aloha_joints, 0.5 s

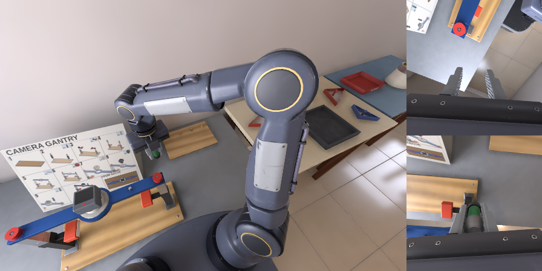R joints -31 28 8 98 -21 69 39, 389 -5 277, 0 0 -100, 17 -98 0, 23. L joints -2 -19 -25 100 -26 89 -92, 241 439 372, 0 0 -100, -93 -36 0, 41. Torso joints 501. Base. Camera 41 -30 759, 57 -25 -78, -41 -91 0
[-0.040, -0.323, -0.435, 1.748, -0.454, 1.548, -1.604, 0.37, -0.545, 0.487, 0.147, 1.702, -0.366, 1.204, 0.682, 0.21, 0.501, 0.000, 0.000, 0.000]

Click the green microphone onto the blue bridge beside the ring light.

[-0.040, -0.324, -0.435, 1.748, -0.454, 1.548, -1.604, 0.37, -0.780, 0.544, 0.215, 1.650, -0.324, 1.270, 0.949, 0.01, 0.501, 0.000, 0.000, 0.000]
